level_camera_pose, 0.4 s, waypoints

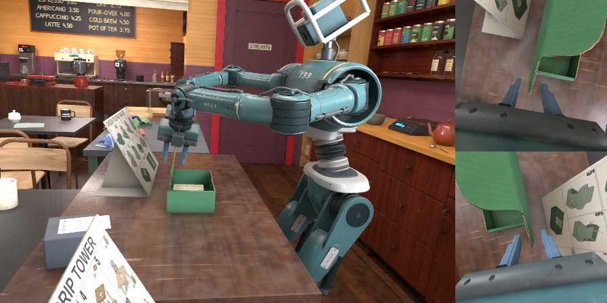R -180 273 1292, -9 92 -37, -98 -14 -12, 40. L -145 272 989, -18 92 35, 98 15 12, 40. Base. Camera 462, 1 24 97, 100 -6 0
R455568573491592463402486488040 L464568497482592535598515512040 B500500500

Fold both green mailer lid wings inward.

R455568573491592463402485489000 L464568497482592535598515512000
